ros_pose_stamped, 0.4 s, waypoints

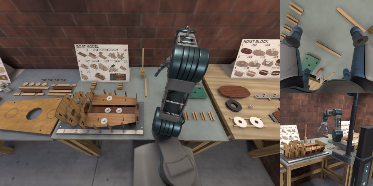R 562 -39 153, 4 0 -100, 98 -21 3, 160, tips 0 -94 157, 94 0 157, 0 94 157, -93 0 158. Base. Head 0 52. Camera 16 163 665, 62 0 -78, 0 -100 0
pose: {position: {x: 0.5617, y: -0.0393, z: 0.1534}, orientation: {x: 0.778, y: 0.628, z: 0.014, w: 0.011}}
gripper: {position: 0.1604}
thumb: {thumb_x: 0.0000, thumb_y: -0.0938, thumb_z: 0.1574}
index: {index_x: 0.0936, index_y: 0.0000, index_z: 0.1572}
middle: {middle_x: 0.0000, middle_y: 0.0936, middle_z: 0.1574}
ring: {ring_x: -0.0935, ring_y: 0.0000, ring_z: 0.1576}
base: {forward: 0.0000, left: 0.0000, turn_left: 0.000}
head: {pan: 0.000, tilt: 0.899}

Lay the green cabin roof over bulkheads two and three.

pose: {position: {x: 0.5818, y: -0.1825, z: 0.1159}, orientation: {x: 0.878, y: 0.478, z: 0.007, w: 0.004}}
thumb: {thumb_x: 0.0000, thumb_y: -0.0937, thumb_z: 0.1570}
index: {index_x: 0.0935, index_y: 0.0000, index_z: 0.1573}
middle: {middle_x: 0.0000, middle_y: 0.0935, middle_z: 0.1575}
ring: {ring_x: -0.0934, ring_y: 0.0000, ring_z: 0.1577}
